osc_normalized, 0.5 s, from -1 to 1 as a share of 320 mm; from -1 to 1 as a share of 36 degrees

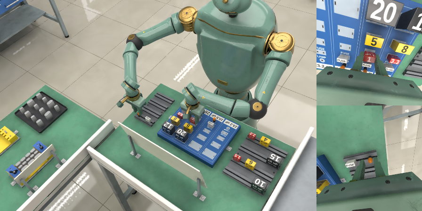R 529 -305 57, -1 0 -100, -5 -100 0, 26. L 438 -16 70, -1 0 -100, -5 -100 0, 31. Base. Camera 1229 506 1333, -47 -44 -76, -57 81 -12

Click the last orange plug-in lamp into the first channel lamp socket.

[0.002, -0.007, -0.034, 0.000, 0.000, 0.000, 0.53, -0.002, -0.005, -0.031, 0.000, 0.001, -0.013, 1.00, 0.000, 0.000, 0.000]
